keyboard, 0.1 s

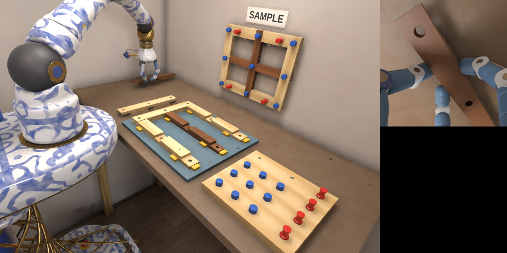R -183 389 1091, 1 100 1, 27 -1 96, 30, tips 0 -21 145, 25 14 147, -17 8 145. Base. Camera 1276, 3 51 86, 100 -6 0

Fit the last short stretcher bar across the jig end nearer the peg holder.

> r8 s1 i1 x15 index -2 1 0 middle 0 -7 -2
